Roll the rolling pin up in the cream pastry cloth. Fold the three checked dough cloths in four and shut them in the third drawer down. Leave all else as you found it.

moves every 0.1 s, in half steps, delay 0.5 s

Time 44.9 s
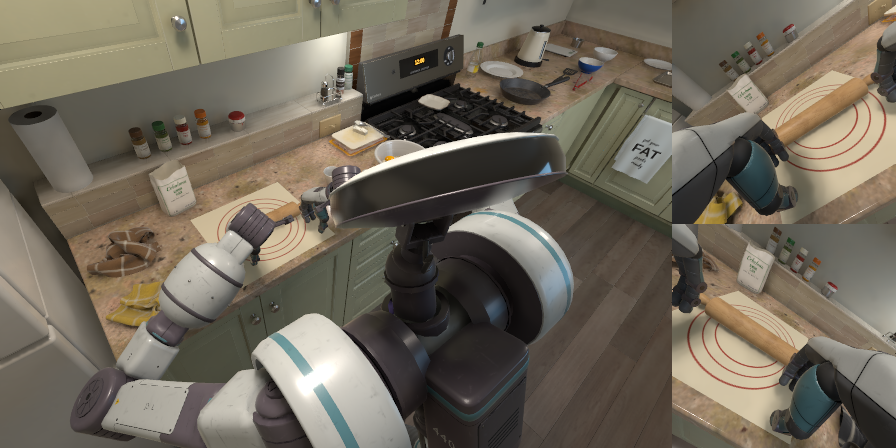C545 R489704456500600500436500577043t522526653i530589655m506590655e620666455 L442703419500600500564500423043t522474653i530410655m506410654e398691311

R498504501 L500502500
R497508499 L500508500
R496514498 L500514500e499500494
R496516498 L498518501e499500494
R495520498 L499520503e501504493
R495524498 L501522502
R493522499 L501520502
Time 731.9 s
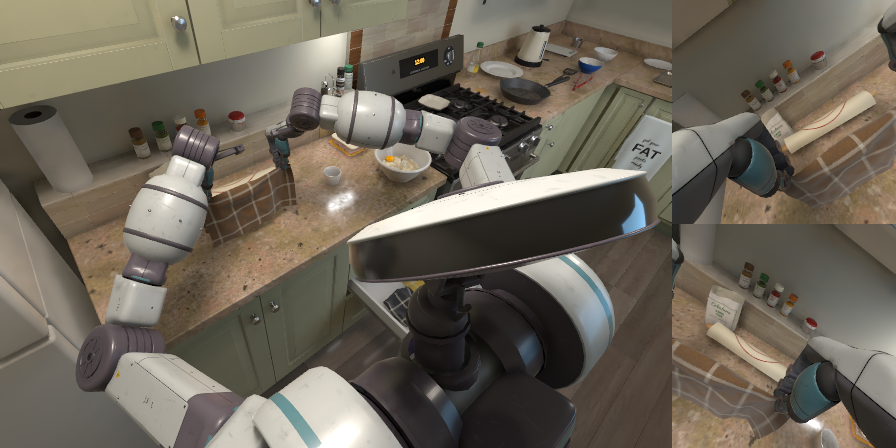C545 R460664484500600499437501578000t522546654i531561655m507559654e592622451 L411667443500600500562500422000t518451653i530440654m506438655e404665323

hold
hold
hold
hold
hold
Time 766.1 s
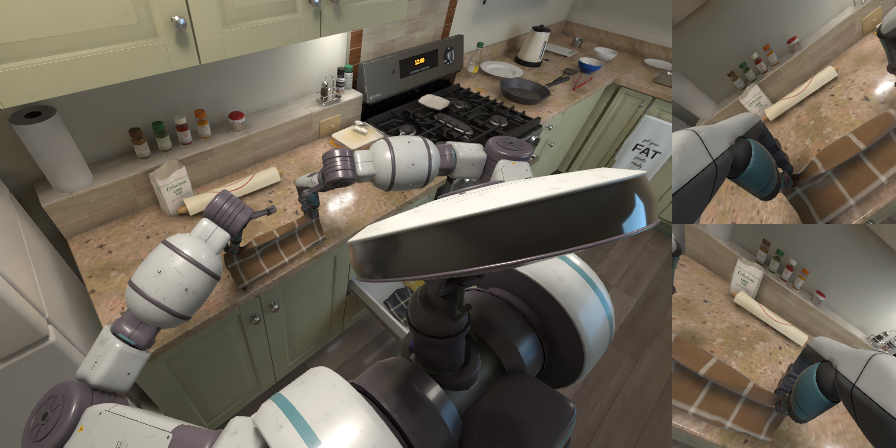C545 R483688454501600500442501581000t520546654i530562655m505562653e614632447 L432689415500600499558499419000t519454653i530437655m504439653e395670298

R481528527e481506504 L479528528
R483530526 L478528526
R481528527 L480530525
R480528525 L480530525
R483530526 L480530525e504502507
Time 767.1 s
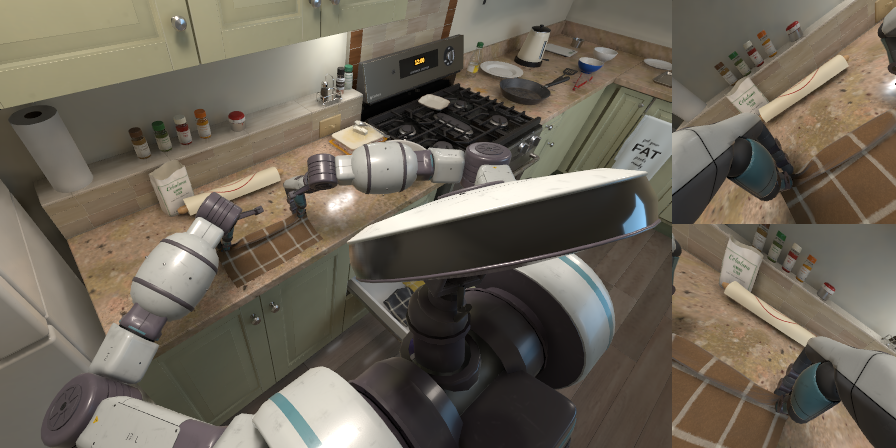C545 R472702468501600500442501581000t520546654i530562655m505562653e604638448 L421704429500600499558499419000t519454653i530437655m504439653e399674302

R497508506 L496508505
hold
hold
hold
R500500500t505537484i498476489m501492496
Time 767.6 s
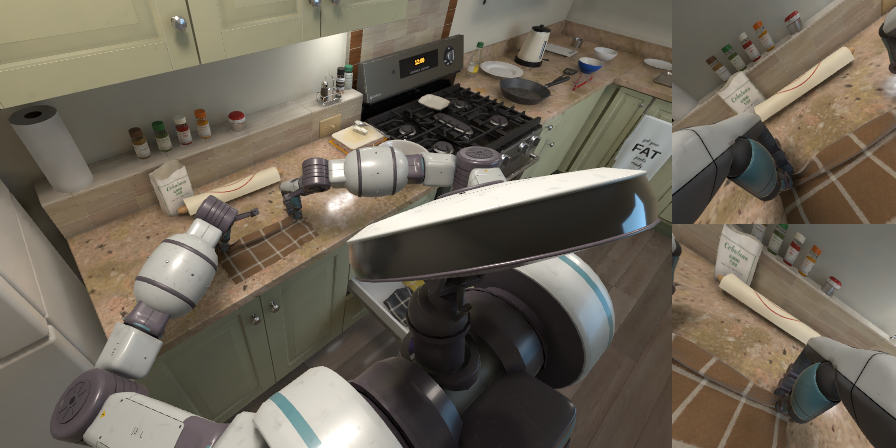C545 R469709474501600500442501581000t520546654i530562655m505562653e600641448 L418710435500600499558499419000t519454653i530437655m504439653e400676304

Rt504524490i499488494m501500498 Lt505477490i499512494m502500498
Rt502499498i500510501m500515501 Lt503502498i500490500m500485501
Rt501482499i500525500m500520501 Lt502519500i500477501m500472502
Rt501476500i499525500m500525501 Lt502523501i501473500m501475501
Ri499521499m500517501 Li501479500m501483501
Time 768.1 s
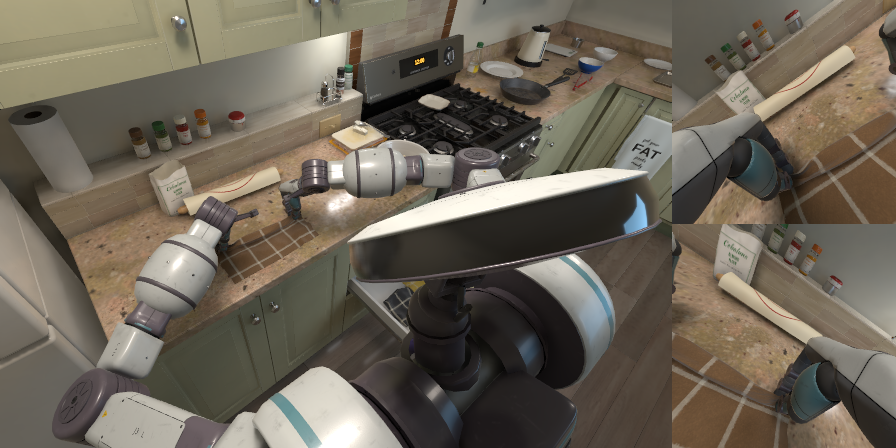C545 R468710474501600500442501581000t520546654i530562655m505562653e600642448 L417711435500600500558500419000t519454653i530437655m504439653e400676304

Rt500491500 Lt500508500i500491499m501494500
Ri500503499m500502500 Li500498500m500499500
Rt500501500i500501500
hold
hold
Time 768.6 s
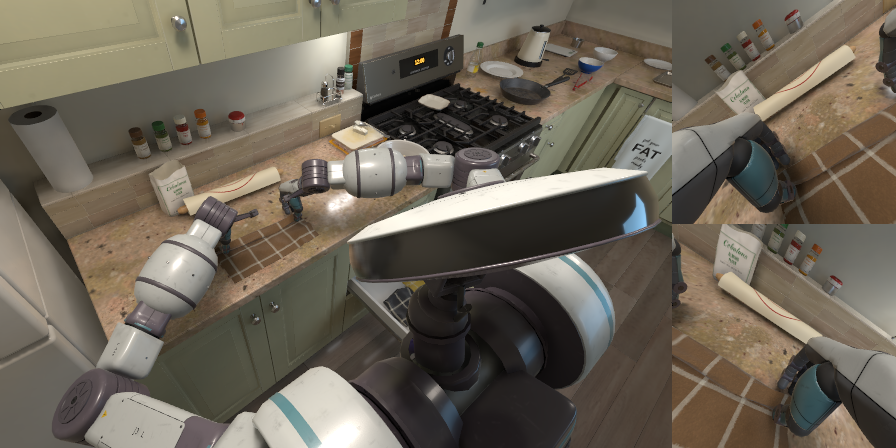C545 R468710474501600500442500581035t521529653i530585655m506586654e600642448 L417711435500600500558500419037t521471653i530414655m505412654e400676304

Ri500499500
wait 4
R498500501
R495498507 L495498507
R492496514 L489496513
R485494522e484492504 L481492522
R479494532e477492504 L474490531
R470490540e468494504 L468488541
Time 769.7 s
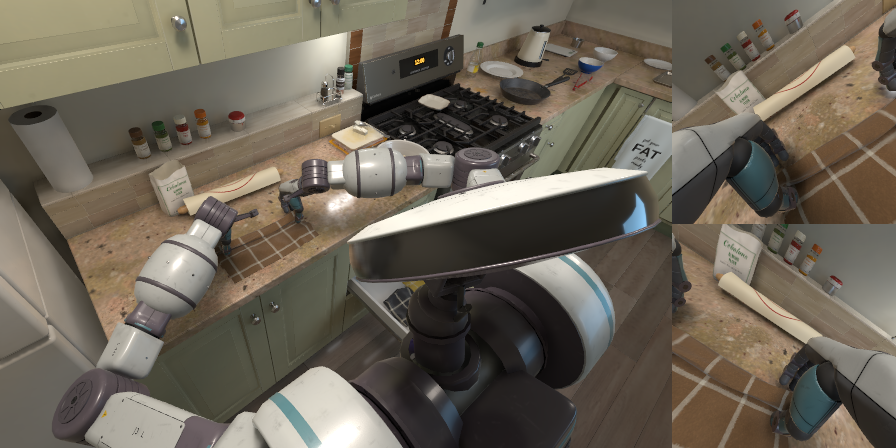C545 R468710474501600500442500581045t521525653i530590654m506590654e600642448 L417711435500600500558500419045t521475653i530409655m506409654e400676304

R466486545e464494505 L466486545
R474486535500494500500 L475488533500506500500
R486480520501488502500 L485480518501510502500
R498472505501482502500 L498472504501518502500
R504468500501476502500 L502466496503522501500
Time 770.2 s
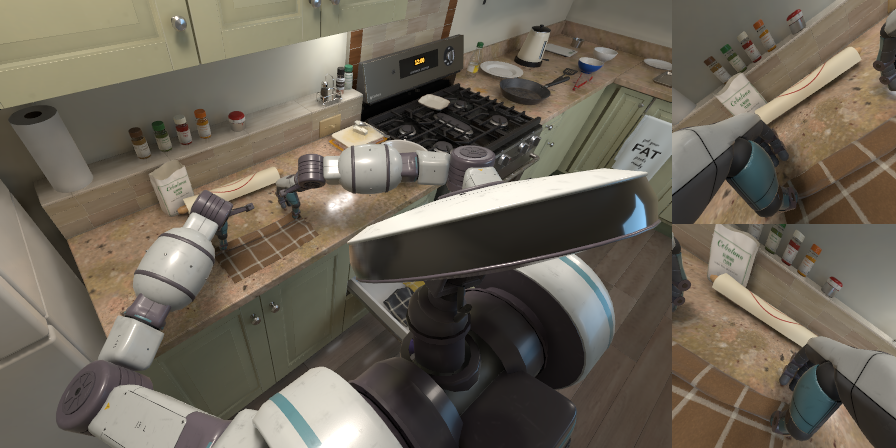C545 R465708480501600500442501581045t521525653i530590654m506590654e596641449 L413709440500600500558500419045t521475653i530409655m506409654e401674308

R506462499501472502500 L502462495502524499500
R505462497500472500500 L501464493500524500500e483474487
R506462499500472500500 L502464492500526500500
R505466497498472501500 L504466491500526500500
R507474496498472501500 L504474491499524498500
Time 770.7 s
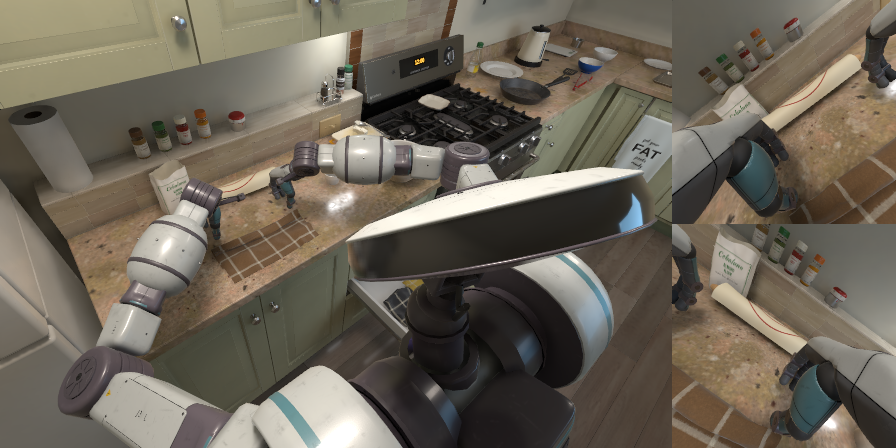C545 R460702486501600500432500573044t521525653i530590654m506590654e593638450 L409703446500600500548500412045t521475653i530409655m506409654e400670312

R507478496498472501500e516484500 L504478491499524498500
R508484493500472500500 L506486490500526500500
R508490491500472500500 L509490488502528499500
R510494485498472501500 L512494484501528497500
R512494481498474501500 L512494481499528498500
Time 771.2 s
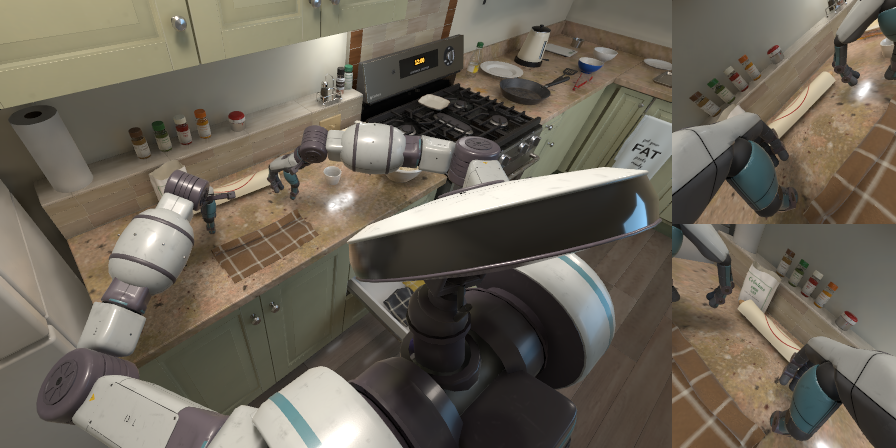C545 R462694485501600501417500556044t521525653i530590654m506590654e597634450 L409695444499600500529500404045t521475653i530409655m506409654e397665309

R515494478498474501500 L518494478500528500500
R517494477499472498500 L521494477500528500500
R517496474499472498500 L522498474499526498500
R516496472498472501500 L522498474499526498500
R518498471498472501500 L522498474499528498500e493494483
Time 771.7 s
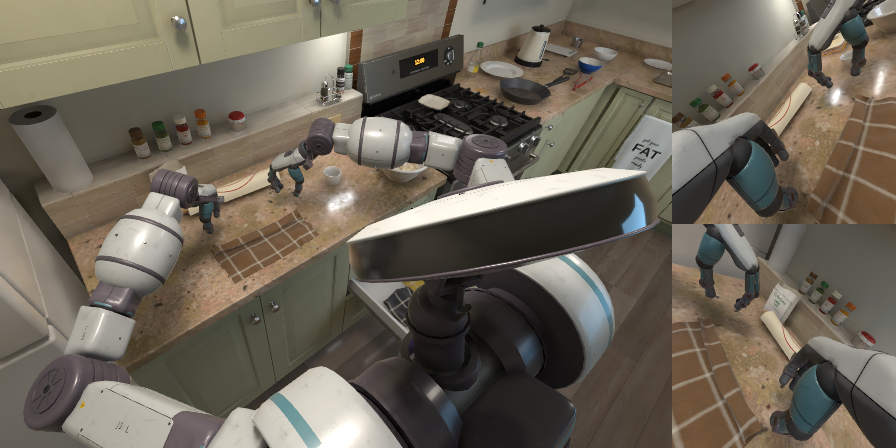C545 R464691482500600501406500533044t521525653i530590654m506590654e600632449 L411692441500600500506500400045t521475653i530409655m506409654e395663306

R518496471497472499500 L524496473500528500500
R518498471499472498500 L522496474500528500500
R519502473499472498500 L522502474497528499500
R516502475500472500500e506502499 L521500477497528499500
R514500476498472501500e504500500 L522500478499526498500
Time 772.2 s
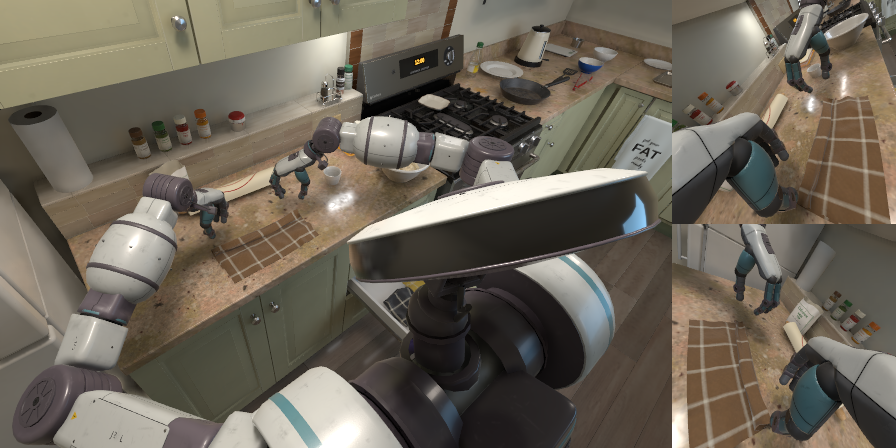C545 R469689475500600501400500506044t521525653i530590654m506590654e606634448 L418691434500600500478500402045t521475653i530409655m506409654e393663301

R514502476497472499500 L522504478499526498500
R514506476499472498500 L522508478499526498500
R512508477500472500500 L521508481500526500500
R514512476499472498500 L521512481500526500500
R514514476497472499500 L523514480498526501500
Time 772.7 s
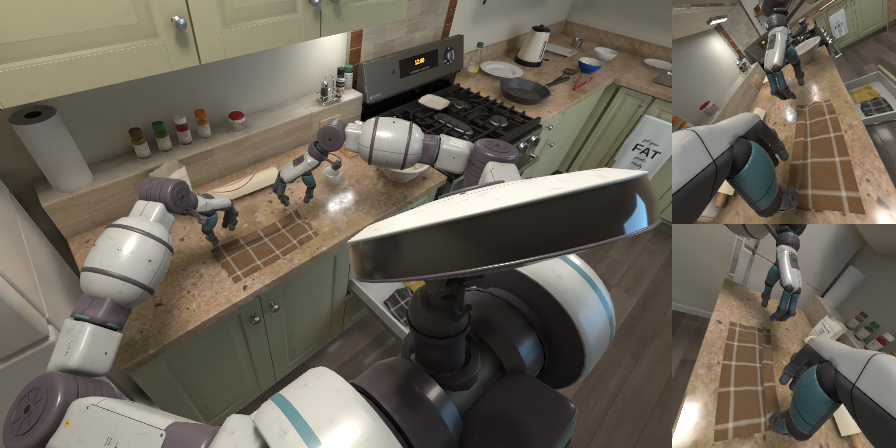C545 R473689468500600501402500480044t521525653i530590654m506590654e608634448 L424690427499600500455500411045t521475653i530409655m506409654e392663298

R512514477497474499500 L524516482497526499500
R511516480500476500500 L522516483499524498500
R511516482500478500500 L519516485499520498500
R509512483499482498500e494500501 L514512488500516500500
R505506488499486498500 L509508492498512501500
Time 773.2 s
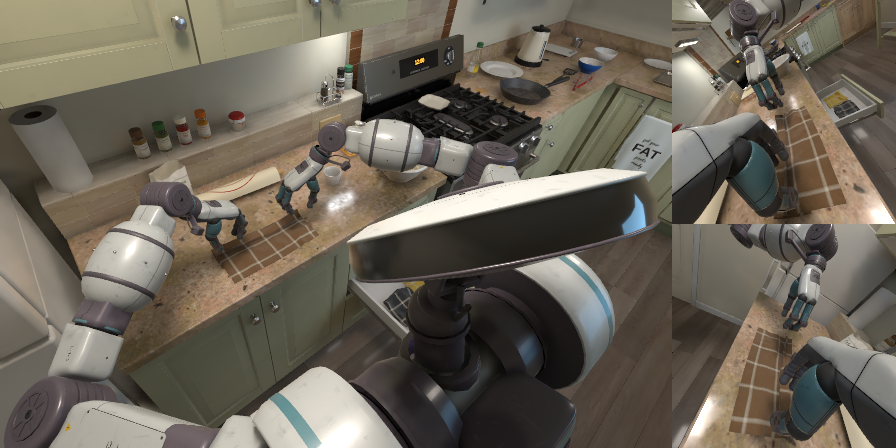C545 R477692461500600501410500456044t521525653i530590654m506590654e608637448 L429693422499600501435500424045t521475653i530409655m506409654e392665297

R503504494 L504504495
L502502499500502500500
hold
hold
R499504498501498502500 L502506499
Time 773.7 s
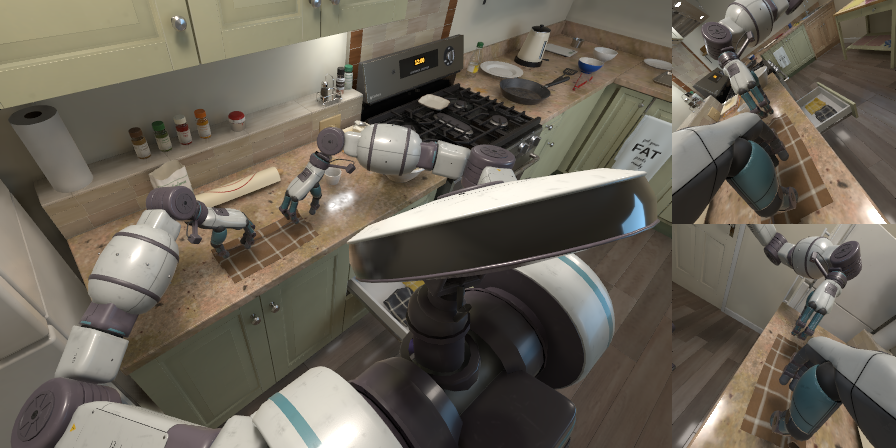C545 R479695457500600501419500441044t521525653i530590654m506590654e607638448 L434696418500600501423500436045t521475653i530409655m506409654e393667298

R502512496505498504500 L502514496
R504524495508496507500 L504524495e501504493
R505528493510494510500 L506528494
R507534492511492512500 L509534495
R508538493511492512500 L507540496
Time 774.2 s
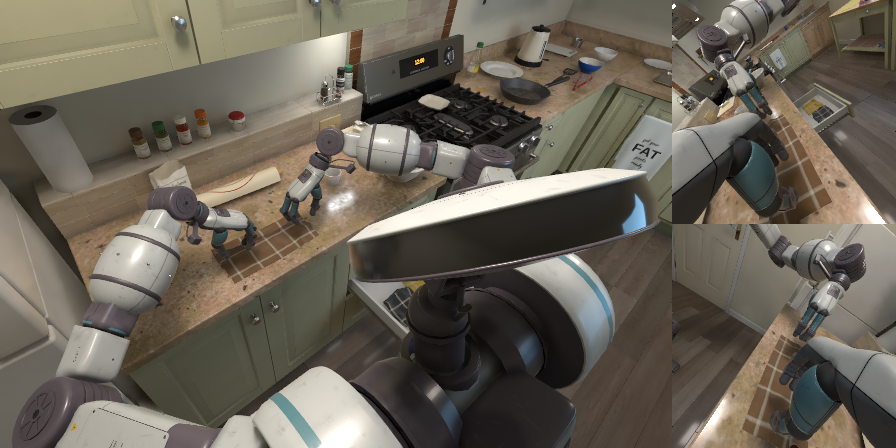C545 R480695457499600501420500440044t521525653i530590654m506590654e607639447 L434697418500600501422500437045t521475653i530409655m506409654e394667298

R504540495508494509500 L503538498498500501500
R501540497505498504500 L501538497
R501538497 L502538499
R501532497 L500534500
R500524500 L500526500
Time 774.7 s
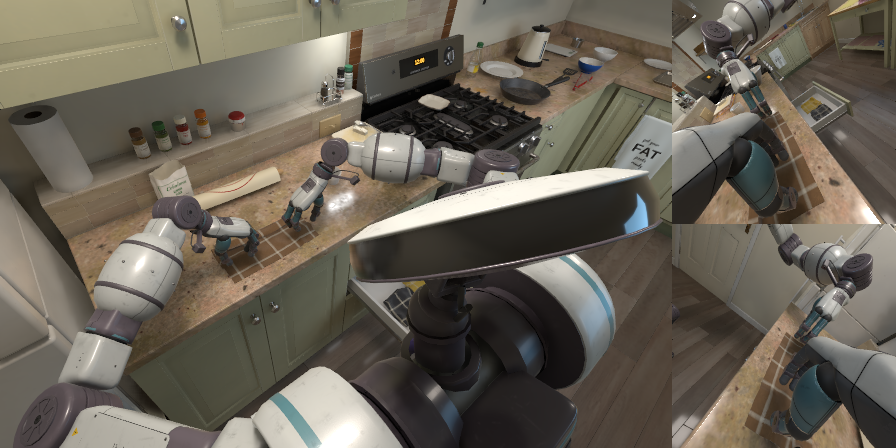C545 R481703455491599509424499435044t521525653i530590654m506590654e612642446 L436705417500600500422500437045t521475653i530409655m506409654e394670295

R500518500e498500501 L502518499
L502510499
hold
hold
hold
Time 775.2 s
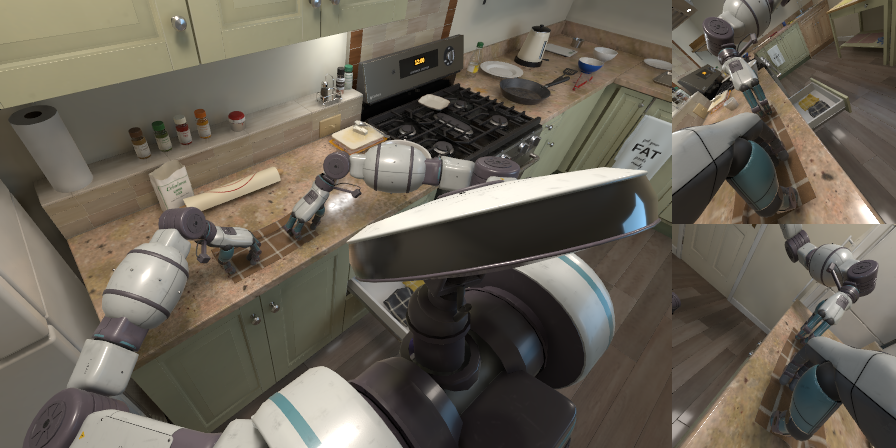C545 R481712455489599511424499435044t521525653i530590654m506590654e613646445 L436714416499600499422499437045t521475653i530409655m506409654e396673295

R500502500
R500504500 L500504500
R500506500 L500506500
R498508501 L500508500
R498508501 L500508500
R499510503 L500510500
hold
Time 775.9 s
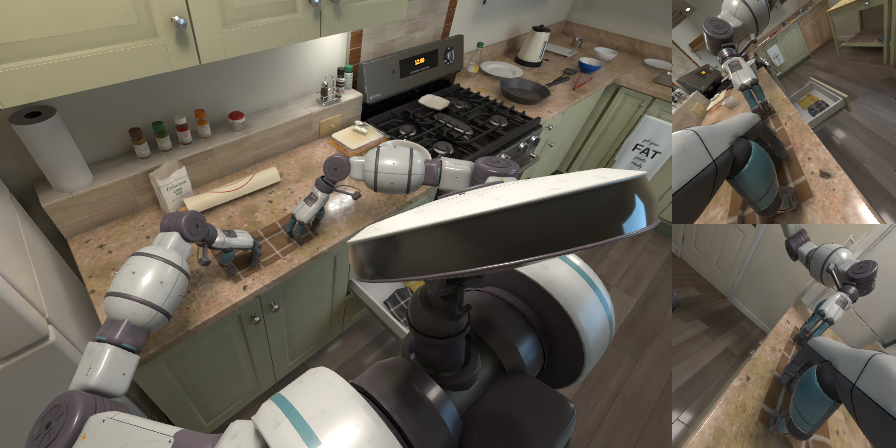C545 R481713455489599511424499435044t521525653i530590654m506590654e613646445 L436715416499600500422499437045t521475653i530409655m506409654e396674294

Ri500501501
Lt500499500
Lt500499500
Lt500499501i500500501
L498508501t501498501
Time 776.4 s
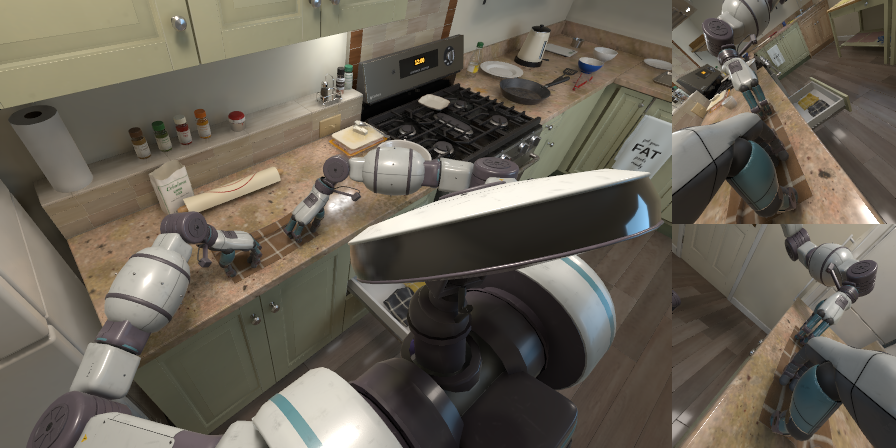C545 R480714455488599511424499435044t521526653i530590654m506590654e612646445 L436716416499600500422499437045t521475653i530409654m506410654e396675294

Ri501502500
Ri501502501 Li501500500
Rt500500501 L498510501
R501510502500498500500i500502501
hold
R500510500500500500500
Rt500499500i500502500
R500508500 Lt501499499
Li500500499
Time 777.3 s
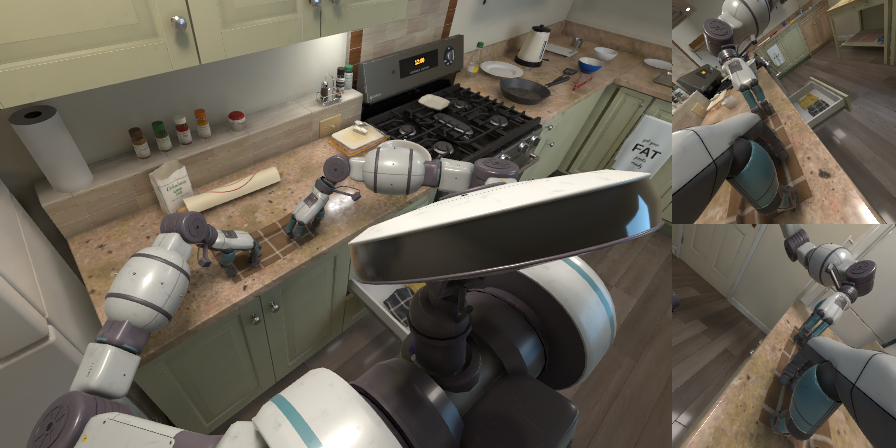C545 R480714455488599511425498434044t521526653i530590655m506590654e613647445 L436715416499600500422499437044t521475654i530409655m506410654e396675294

Rt501499500
Rt501498500
hold
Ri501502500
Rt501501500i500499500m500499500 Lt500499500m500501500
R496508498t501505500i500495500m500496500 L501508502t500496500i500503500m500505500
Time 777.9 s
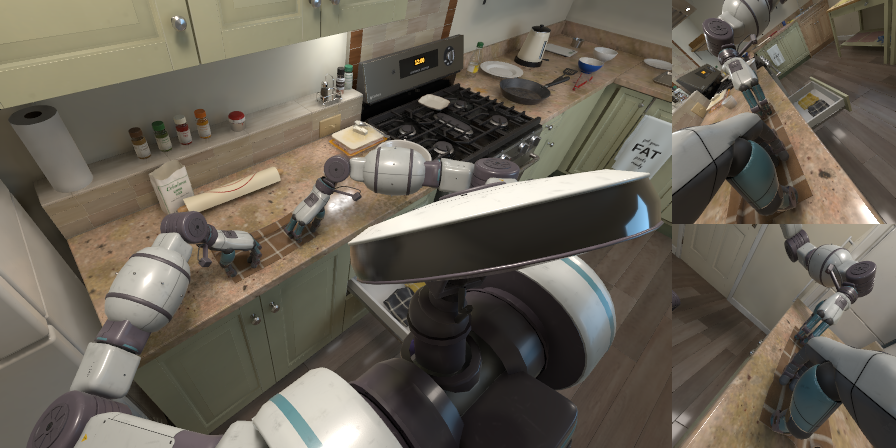C545 R481714455488599511424498434044t521526653i530590655m506590654e613647445 L436716416499600500422499437044t522474653i530410654m506410654e396675294

R494508497 L505508504
R493508495i500494500m500496500 L506510506m500504500
R493510495t500505500i500494500m500496500 L506510506t500497500i500503500m500504500
R493510495t500505500i500494500m500496500 L506508506i500502501m500504501
R494510497i500494500m500496500 L507508508t500497501i500502501m500504501
R494510497t501506500i500494500m500496501 L507508508t500496500i500503500m500505500
R494510497t501506500i500494500m500496501 L507510508t500496500i500503500m500505500
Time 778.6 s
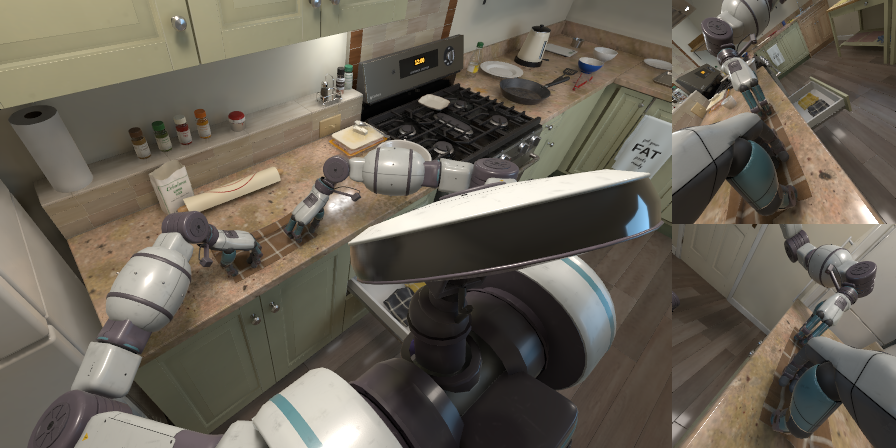C545 R480714454488599511425498434037t521529653i530586655m506587654e612647445 L437716417499600500422499437038t521472653i530412654m506414654e397675295

R494510497t501506500i500494500m500495500 L508510507t500494500i500504500m500505500
R494510497t501507500i500494500m500494500 L508510507m500505500
R494510497t501507500i500494500m500494500 L507508508t501495500i500503501m500505500
R494510497t501507500i500494500m500495500 L507508508501500497500t501494500i500504501m500505500
R494510497t501508499i500494499m500494499 L507510508t501494500i500504500m500505500
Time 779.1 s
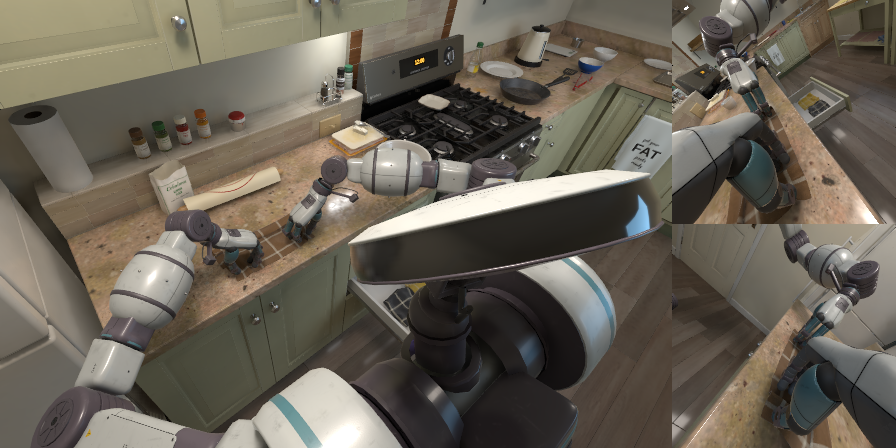C545 R478714453488599511425498434026t521533654i530577655m506581655e611647445 L439716418499600500422499437029t521470653i530418654m506422654e397675297

R494510497t500508499i500494499m500494499 L506510506t500494500i500505500m500505500
Rt500508499i500494500m500495500 Lt500494500i500506500m500505500
R497508499m500496500 L501508502t500493500m500505500
Rt500505500i500495500m500495500 Lt501493500i500506500m500505500
R501510502t501507499i500498499m500495500 L501510502t501493500i500506500m500505500
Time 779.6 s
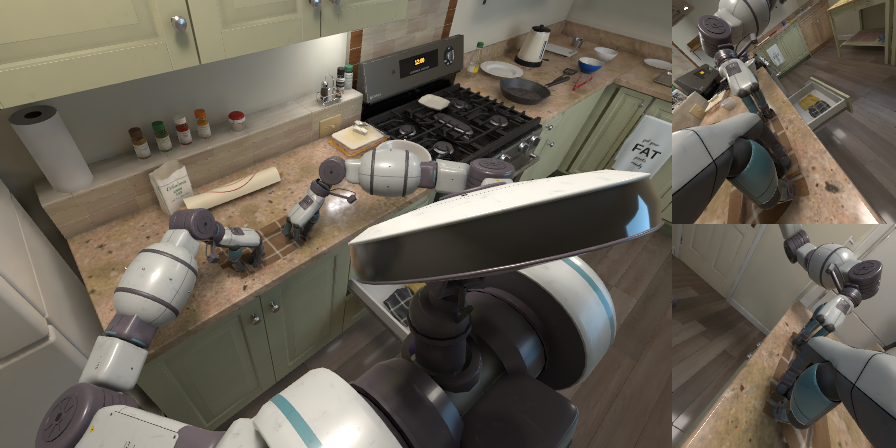C545 R476714451488599511425498434010t521540654i530569655m506572655e610647445 L441715420499600500422499437016t521463654i530425655m506429655e398675298

R501510502t501502499m500495500 Lt501493500i500506500m500504500
Rt501510497i500493498m500498499 Lt501493499i500507499
Rt503523492i499485494m500495497 Lt501492497i500506498m500503498
Rt505536486i498478490m501492495 L498510501t503478492i499515494m501508496
Rt505539483i498475488m501491495 Lt504466486i498522490m501512494
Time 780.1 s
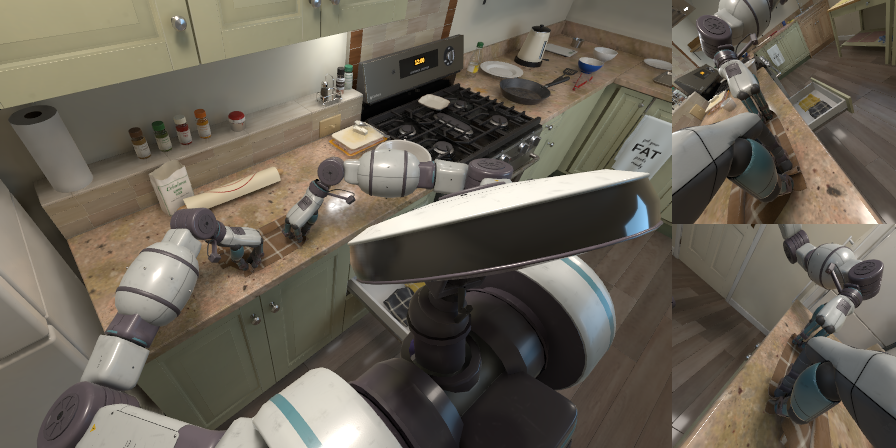C545 R476714451488599511425498434000t521545654i530563655m506565654e609648445 L441715420499600500422499437002t521456654i530431655m506436655e398675298

L498508501t505462483i498525488m501513493
hold
hold
R499506503 L498502504m503510494
R498500504 L496498505
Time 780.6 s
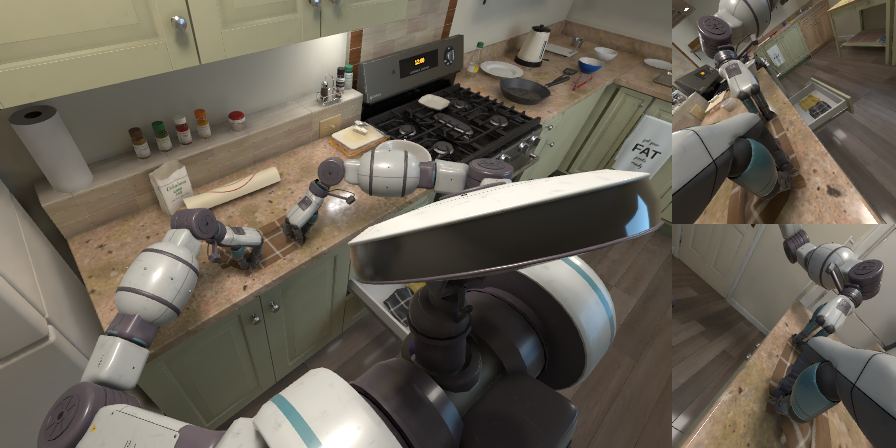C545 R476714451488599511425498434000t521547654i531563655m506561653e609648445 L441716420499600500422499437000t521453654i531436655m506439655e398675298

R495490507 L495488507
R495482507 L493480508
R495474507t504531487i498478490m501494496 L493474508
R494472506t503524491i499483493m500496498 L493474508
R493470508t502519494i499487495m500498499 L493470511
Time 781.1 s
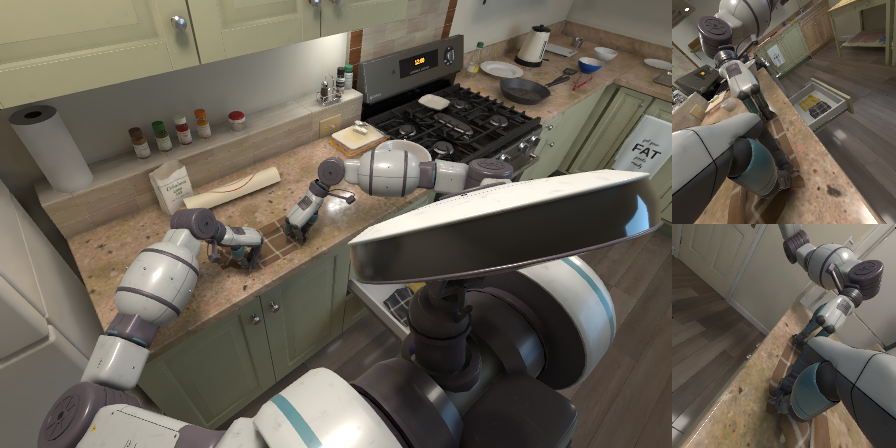C545 R476714451488599511425498434000t521547654i530563655m506561653e609648445 L441715420499600500422499437000t520451653i530436655m504441654e398676299

R493472508501498497500 L491470512
R493474508 L493474511
R494478506 L494478510
R497484506 L495482507
R497488506 L496486505
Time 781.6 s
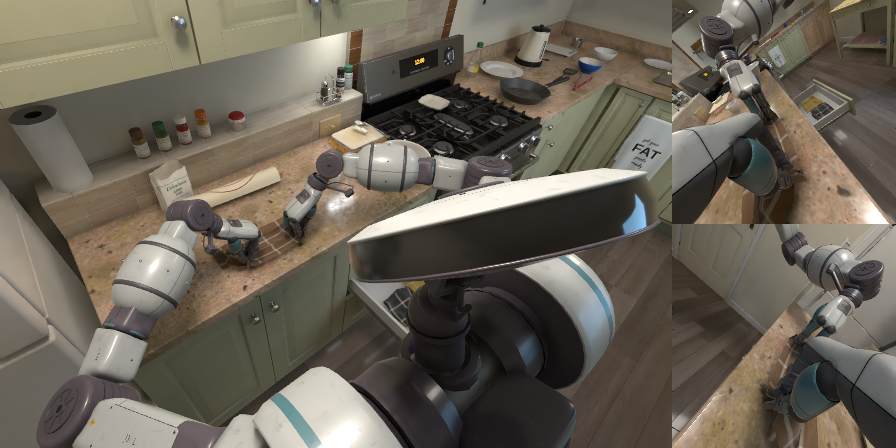C545 R474707453488599511425498434000t521547654i534562655m506562653e608646446 L439709423500600500422500437000t520451653i530436655m504441654e397672301

R499494503
R500498500
R500500500e501492502
hold
hold
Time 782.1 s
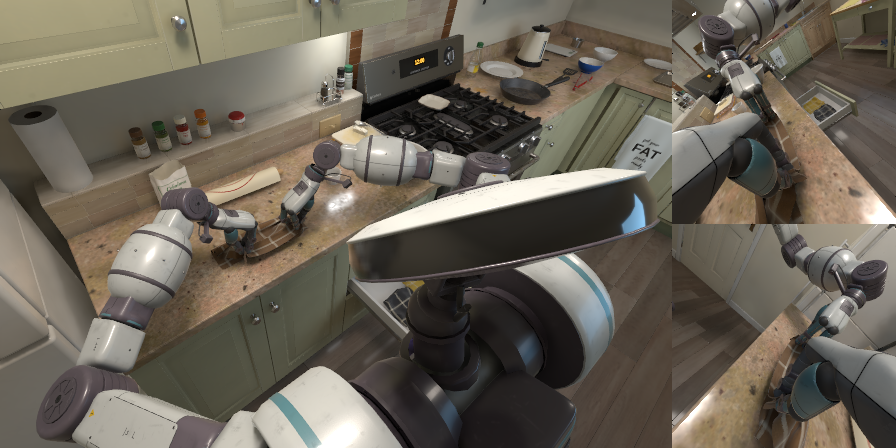C545 R473702455489599511425499434000t520548654i531563655m506562654e606644447 L437703425500600500422500437000t520451653i530436655m504441654e397670304

hold
hold
R500502500
hold
hold
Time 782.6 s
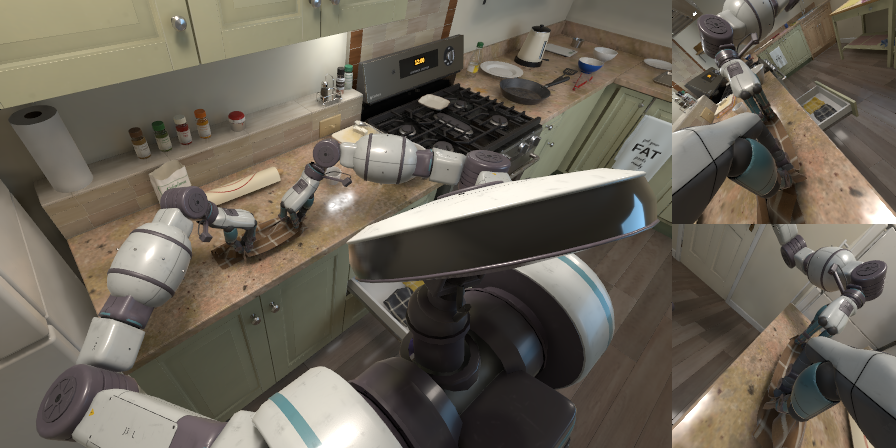C545 R473701455489599511425499434000t520548654i531563655m506562654e606643447 L437703425500600500422500437000t520451653i530436655m504441654e397670304

hold
R498496501 L499494503
R498490504497502499500 L497488506500502500500
R493482508 L493480511
R493476511496502498500 L489476513
R489470513498502497500 L487470517500502500500
R488468516498504497500 L486468520
R487468517496504498500 L487466521500502500500
R488468519496504498500 L485466522500502500500e500472525
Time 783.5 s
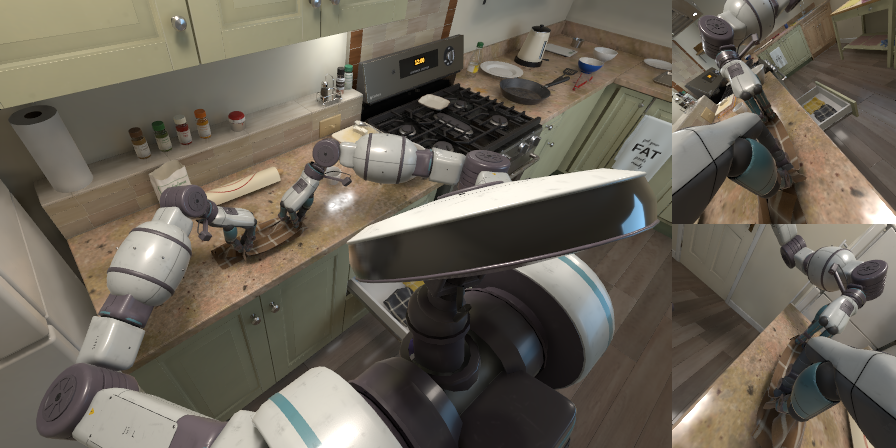C545 R472700456489599510425498434000t520548654i531563655m506562654e605642447 L437701426500600500422500438000t520451653i530436655m504441654e397669306

R486468520496504498500 L484466521
R486468520498504497500 L484468521500502500500
R485472518 L484472521
R484470521 L483470523
R482470522500500500500e478482506 L482468524
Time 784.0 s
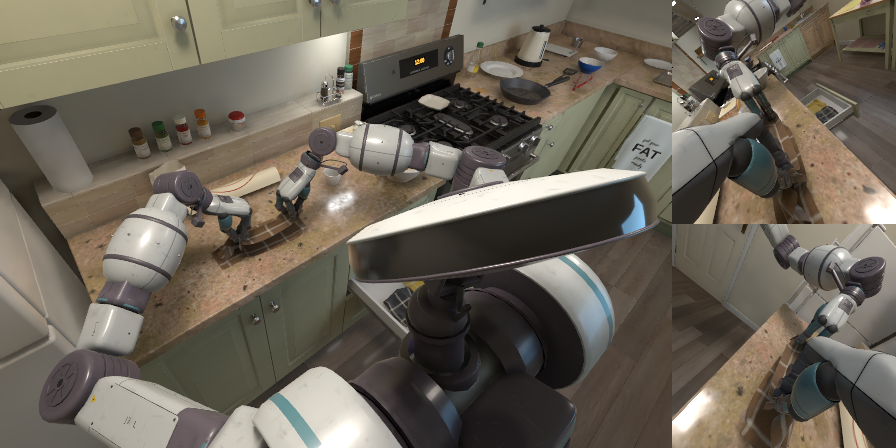C545 R470692459492599507423498436000t520548654i531563655m506562654e600640448 L433693431500600500421500439000t520451653i530436655m504441654e397664311

R482470522 L483468523
R483470523 L483470523
R483470523 L483470523
R482472524 L483472523
R481472527 L482474524
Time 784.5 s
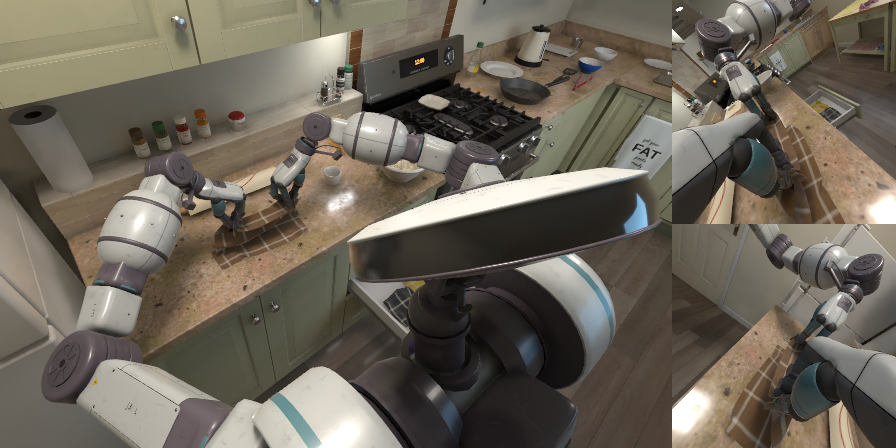C545 R466684464494600506422499438000t520548654i531563655m506562654e594636450 L429685436500600500420500440000t520451653i530436655m504441654e398658318

R482472524 L481474522
R482476522 L484478521
R487484517 L488482516
R491488512 L493486511
R495494507 L494494506
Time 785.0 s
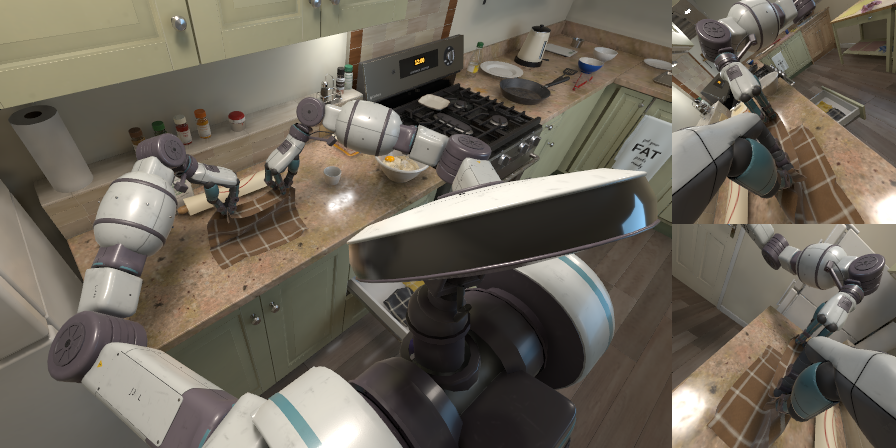C545 R461676470494600506422498438000t520548654i531563655m506562654e587633451 L424677443500600500420500440000t520451653i530436655m504441654e400653325

L499498503
R500498500
hold
hold
hold
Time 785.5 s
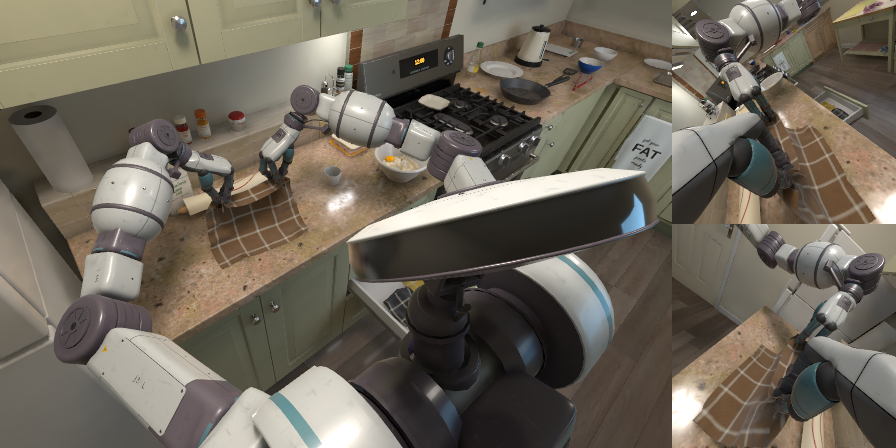C545 R458671475494600506422499438000t520548654i531563655m506562654e582631451 L421672447500600500420500440000t520451653i530436655m504441654e401649329

hold
hold
R500502500 L498500501
R495504503 L494502506500502500500
R491508508500502500500e493496499 L488506511
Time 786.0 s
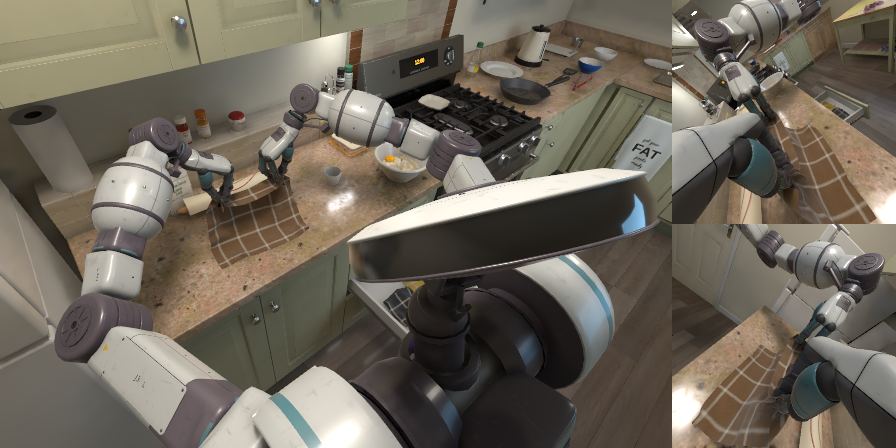C545 R458671475494600506422499438000t520548654i531563655m506562654e582631451 L421672447500600500420500440000t520451653i530436655m504441654e401649329

R485512511498504501500 L482512517498502501500
R484516512498506501500 L475518521498504501500
R482522513500506500500 L474522524500504500500
R482524513500506500500 L476524523500504500500
R484524509500506500500 L479524519501504502500e511490519
R490526506500508500500 L481526515501504502500
R493528504500508500500 L489526509500504500500
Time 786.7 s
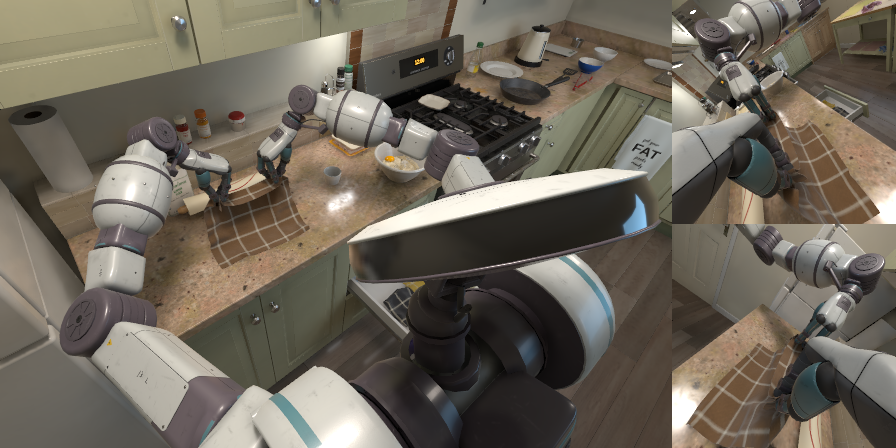C545 R455673477493600505420498440000t520548654i531563655m506562654e581631451 L418674450500600499419499441000t520451653i530436655m504441654e403648331

R497530502498506501500 L494528506500504500500
R498530501 L497530502
R501532497500502500500 L501532497
R504536491e509510500 L505536493
R507534489 L506536490
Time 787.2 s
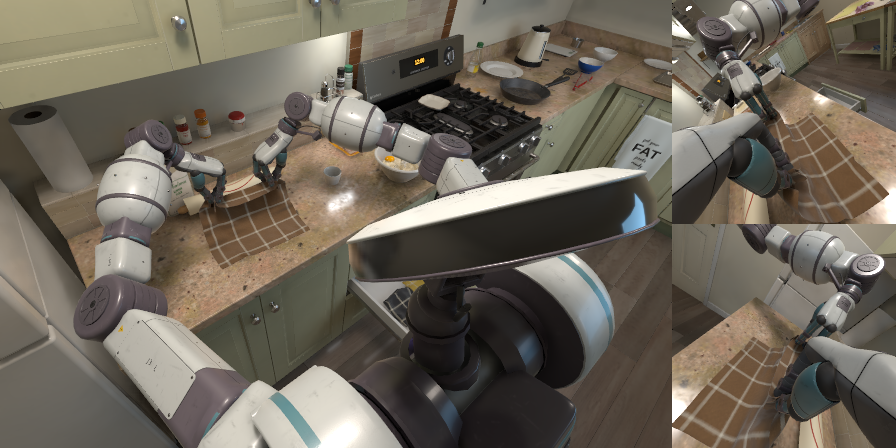C545 R452680479494600505416498445000t520548654i531563655m506562654e577634450 L412681455500600499417500444000t520451653i530436655m504441654e407647337

R511534487 L509536488
R511536487 L511534487
R513534486 L511532487
R513530486 L512530484
R513526483 L514530480
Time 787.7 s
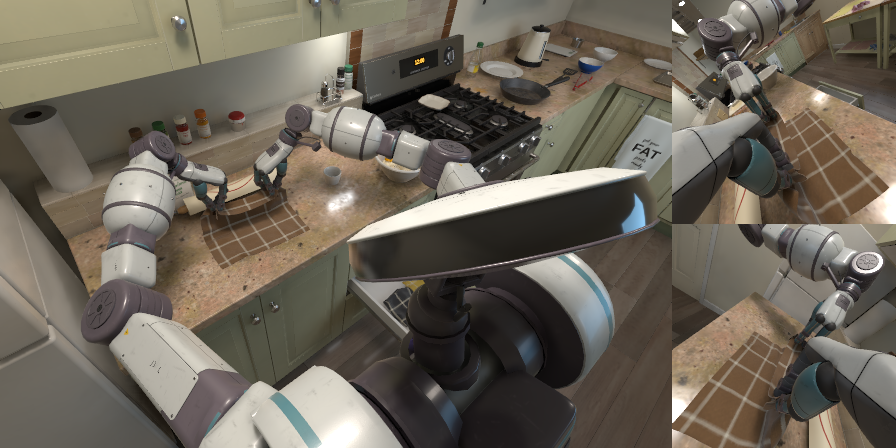C545 R452689478494600505415498447000t520548654i531563655m506562654e579638450 L412690454500600499416499445000t520451653i530436655m504441654e407651336

R515526478 L516526479
R517526477e524506498 L517526477e490518474
R518524476e524504498 L517524477
R518522476e524506498 L516522475
R520524475e524510498 L518524476
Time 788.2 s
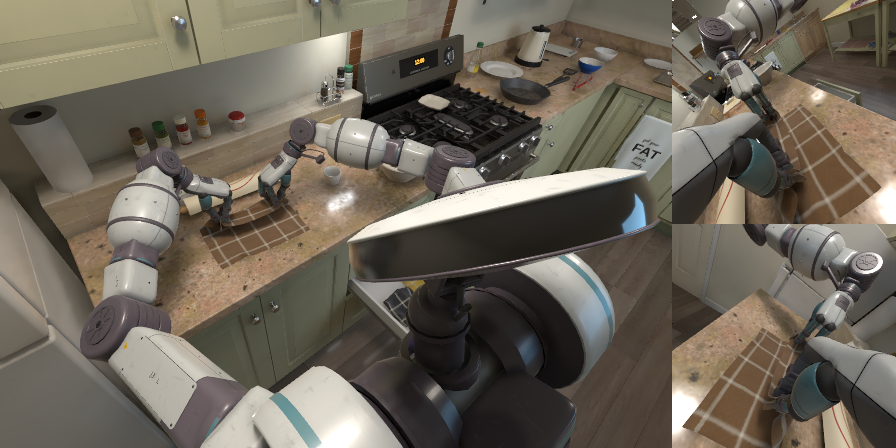C545 R455697474494600505415498447000t520548654i531563655m506562654e583642449 L416698450499600499416499445000t520451653i530436655m504441654e406658331

R518524476e524510498 L518524476
R518520476e526506497 L518520476
R520520475 L518520476
R519518473 L518518476
R517518477 L517518477
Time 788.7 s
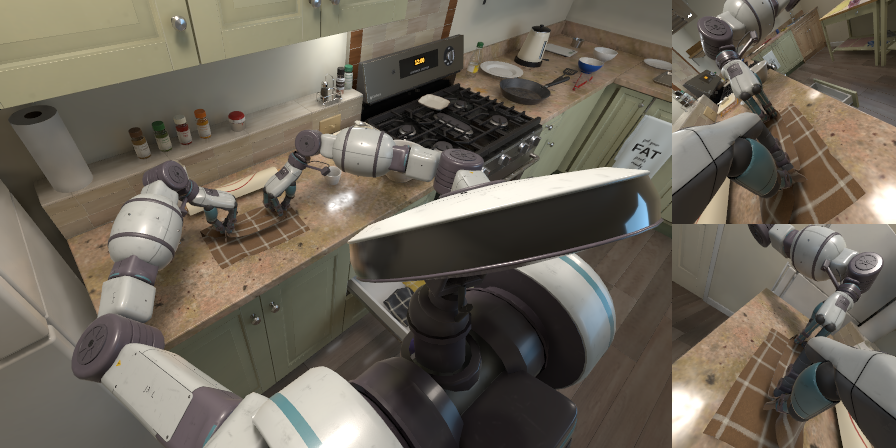C545 R459703469494600505415498447000t520548654i531563655m506562654e589644449 L420704444499600500416499445000t520451653i530436655m504441654e404662325

R516516479 L515516478
R512512484 L513512483
R509508488 L509510488
L505506493
hold
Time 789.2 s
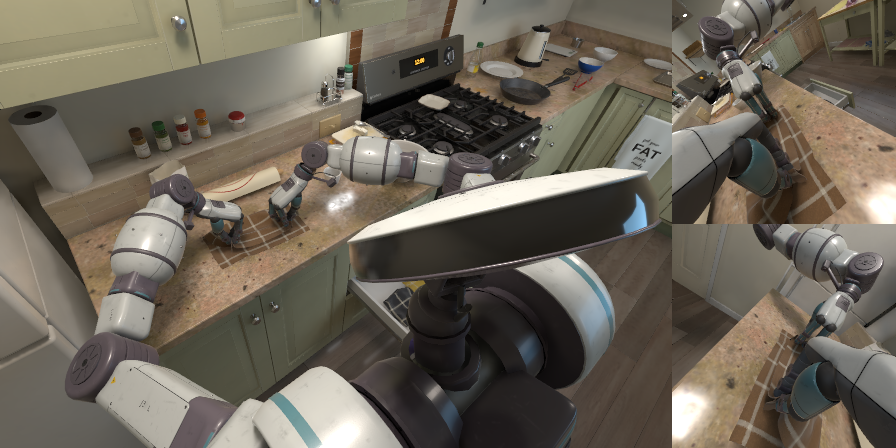C545 R465709462494600505415498447000t520548654i531563655m506562654e596646448 L425710437499600500416499445000t520451653i530436655m504441654e402668317

R500500500
hold
R502502499499500498500
R502506496496500498500 L502504496
R503512494494500494500 L505512493
